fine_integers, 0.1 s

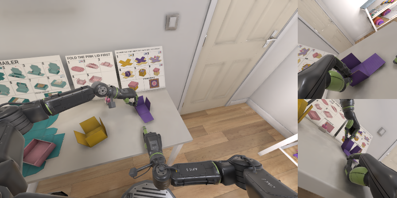R 366 42 783, 52 16 -84, 81 22 54, 0, tips 32 78 94, 29 110 122, 6 40 64, -10 37 59, -22 37 54. L 532 143 869, 13 -19 -97, -53 82 -23, 0, tips 15 -40 124, 22 -50 125, 5 -51 125, -10 -43 56, -22 -41 51. Base. Head 6 46. Camera 102 10 1372, 69 7 -72, 10 -99 0
36585,4161,78285,16518,21819,6563,0,3216,7790,9437,2891,11011,12151,573,4044,6378,-1011,3728,5854,-2202,3748,5434,53210,14280,86896,-8701,29272,-3338,0,1457,-4033,12367,2249,-5029,12522,538,-5075,12463,-1005,-4294,5556,-2185,-4140,5069,0,0,0,1030,8027

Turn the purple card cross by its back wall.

36600,4104,78154,16497,21812,6541,0,3314,7589,9640,2894,11007,12154,573,4047,6371,-1016,3733,5834,-2189,3746,5471,54386,14369,86898,-5183,30410,-3629,0,2002,-7272,10596,1908,-3283,11687,488,-3511,11538,-1037,-4239,5573,-2115,-4058,5124,-16,4,-1,1024,8028
